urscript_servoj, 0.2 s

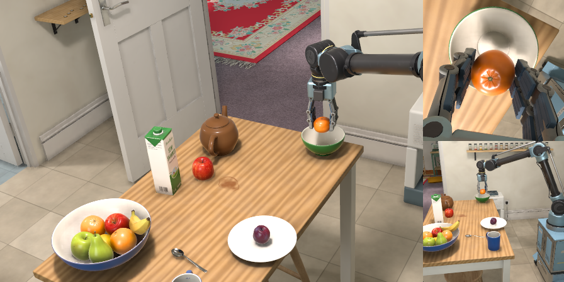R joints 29 24 108 0 89 51, 893 -358 122, 0 0 -100, -99 -17 0, 57. Camera 134 1250 1169, 52 -67 -52, -83 -55 -12
servoj([0.5143, 0.4264, 1.8871, 0.0049, 1.5560, 0.8843])
rq_move(134)

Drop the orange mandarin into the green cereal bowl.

servoj([0.5158, 0.4295, 1.8938, -0.0009, 1.5557, 0.8831])
rq_move(139)
